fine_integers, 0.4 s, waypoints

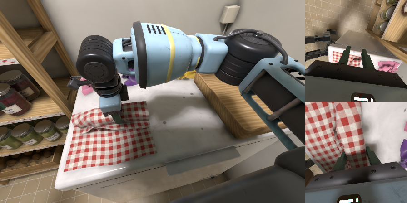R 490 25 50, 12 0 -99, 99 -5 12, 57. L 481 297 152, 0 1 -100, 100 -4 0, 34. Base. Camera 213 -21 386, 65 -18 -74, -26 -96 0
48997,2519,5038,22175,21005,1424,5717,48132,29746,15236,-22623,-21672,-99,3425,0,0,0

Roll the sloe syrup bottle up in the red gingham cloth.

49347,2463,5386,20650,19578,3922,4716,48134,29747,15240,-22624,-21672,-101,3425,-3,10,0
